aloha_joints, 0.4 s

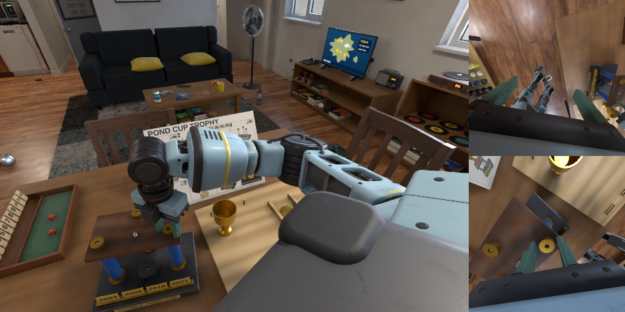R joints 82 39 -69 103 73 -99 127, 471 -192 946, 0 0 -100, -92 -38 0, 39. L joints 140 62 -87 130 -57 104 -67, 298 261 1200, 0 1 -100, 64 -77 -1, 110. Torso joints 479. Base. Head -46 37. Camera 123 -62 1415, 56 -57 -60, -72 -70 0
[2.436, 1.087, -1.521, 2.277, -0.993, 1.817, -1.178, 1.00, 1.427, 0.680, -1.197, 1.801, 1.267, -1.728, 2.214, 0.36, 0.479, 0.000, 0.000, 0.000, -0.800, 0.641]

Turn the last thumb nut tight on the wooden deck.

[2.436, 1.087, -1.520, 2.277, -0.993, 1.818, -1.178, 1.00, 1.484, 0.693, -1.274, 1.796, 1.308, -1.683, 1.325, 0.36, 0.479, 0.000, 0.000, 0.000, -0.800, 0.641]
